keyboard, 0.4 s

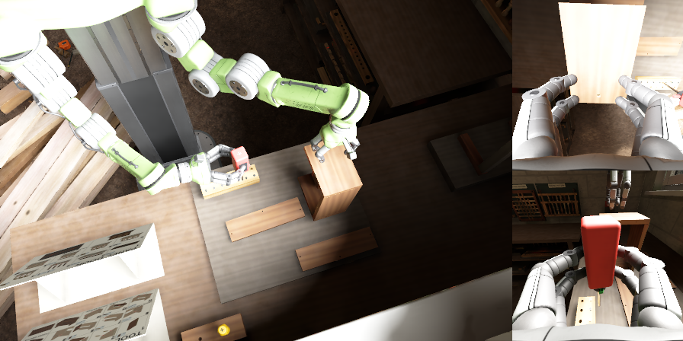R -77 1113 488, 95 17 27, 28 0 -96, 35, tips 18 -23 145, 18 28 146, -18 28 146, -18 -23 144. L 201 1059 500, 1 100 0, -95 1 -30, 60, tips 19 38 147, 18 -38 146, -18 -38 147, -18 38 147. Base. Camera 2208, -2 92 38, 100 2 0

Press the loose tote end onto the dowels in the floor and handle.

R> d30 f26 w33 q5 x15
